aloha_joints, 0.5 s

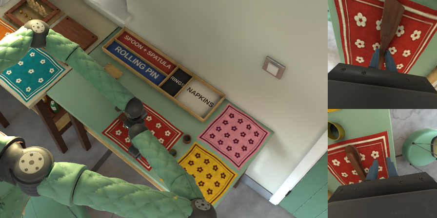R joints 84 83 -121 134 61 -65 -18, 440 -429 53, 0 0 -100, -97 26 0, 24. L joints 83 -10 -113 88 80 -67 -3, 555 -350 34, 4 -1 -100, 96 -26 4, 17. Torso joints 735. Base. Camera -161 -813 1809, 43 19 -88, 42 -91 0
[1.440, -0.169, -1.979, 1.540, 1.395, -1.175, -0.058, 0.16, 1.465, 1.456, -2.110, 2.332, 1.072, -1.132, -0.313, 0.22, 0.735, 0.000, 0.000, 0.000]

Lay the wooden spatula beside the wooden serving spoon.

[1.430, -0.171, -1.985, 1.532, 1.388, -1.171, -0.060, 0.08, 1.465, 1.456, -2.110, 2.332, 1.073, -1.132, -0.313, 0.22, 0.735, 0.000, 0.000, 0.000]
